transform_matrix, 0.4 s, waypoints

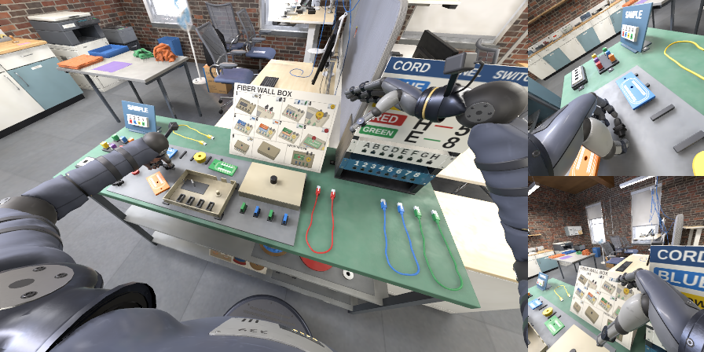R 586 -114 333, 12 75 -65, 95 11 30, 96, tips 15 -12 123, 21 106 124, 4 106 125, -13 107 122, -28 104 102. L 549 534 24, 20 -3 -98, -15 -99 0, 30, tips 15 -16 124, 15 -77 125, 6 -44 74, -10 -40 66, -21 -39 59. Base. Camera 126 17 562, 64 14 -76, 21 -98 0
right matrix: -0.294 0.949 0.116 0.586 0.656 0.111 0.747 -0.114 0.696 0.296 -0.655 0.333; gripper: 0.096; thumb: 0.015 -0.012 0.123; index: 0.021 0.106 0.124; middle: 0.004 0.106 0.125; ring: -0.013 0.107 0.122; little: -0.028 0.104 0.102
left matrix: 0.967 -0.152 0.205 0.549 -0.149 -0.988 -0.031 0.534 0.207 0.000 -0.978 0.024; gripper: 0.030; thumb: 0.015 -0.016 0.124; index: 0.015 -0.077 0.125; middle: 0.006 -0.044 0.074; ring: -0.010 -0.040 0.066; little: -0.021 -0.039 0.059
base: 0.000 0.000 0.000

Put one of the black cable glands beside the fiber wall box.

right matrix: -0.294 0.949 0.116 0.586 0.656 0.111 0.747 -0.115 0.696 0.296 -0.655 0.334
left matrix: 0.965 -0.161 0.208 0.550 -0.157 -0.987 -0.032 0.533 0.210 -0.002 -0.978 0.023; gripper: 0.022; thumb: 0.015 -0.020 0.124; index: 0.015 -0.074 0.125; ring: -0.010 -0.041 0.066; little: -0.021 -0.039 0.060
base: 0.000 0.000 -0.001
